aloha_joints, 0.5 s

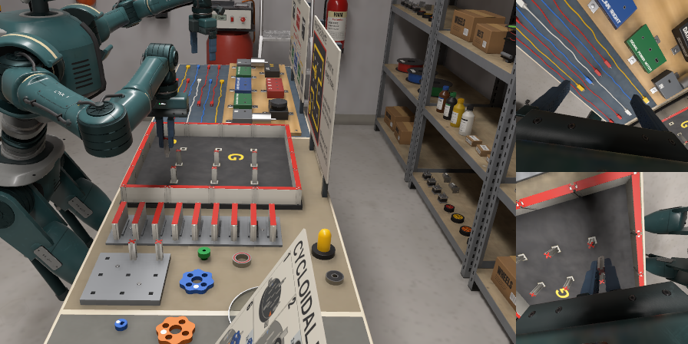R joints 82 45 -74 128 -88 102 -8, 341 -147 957, 0 0 -100, -100 1 0, 11. L joints 101 81 -81 103 -84 109 -122, 386 438 1037, 0 0 -100, 57 -82 0, 110. Torso joints 357. Base. Camera 532 -1289 1448, 3 89 -45, 100 -2 3
[1.754, 1.406, -1.412, 1.794, -1.464, 1.898, -2.122, 1.00, 1.426, 0.787, -1.291, 2.232, -1.543, 1.773, -0.132, 0.10, 0.357, 0.000, 0.000, 0.000]

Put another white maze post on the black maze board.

[1.758, 1.404, -1.409, 1.791, -1.462, 1.905, -2.122, 1.00, 1.536, 0.368, -1.425, 1.983, -1.549, 1.701, 0.047, 0.00, 0.354, 0.000, 0.000, 0.000]
